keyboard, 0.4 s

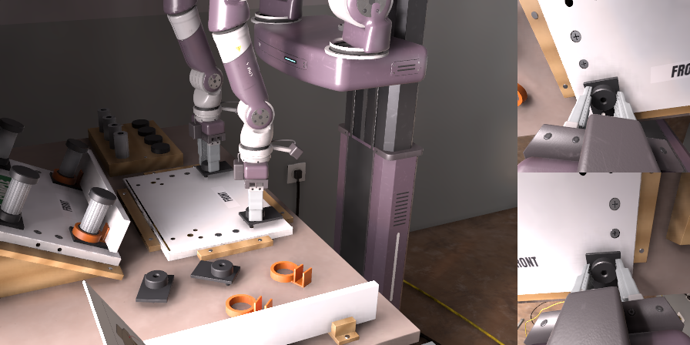R -121 625 1487, 1 100 1, -51 0 86, 40. L -2 624 1224, 0 100 0, -5 0 100, 40. Base. Camera 671, 0 40 92, 100 -1 0

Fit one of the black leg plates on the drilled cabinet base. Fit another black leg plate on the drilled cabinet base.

R> f10 x10 L> f9 x10
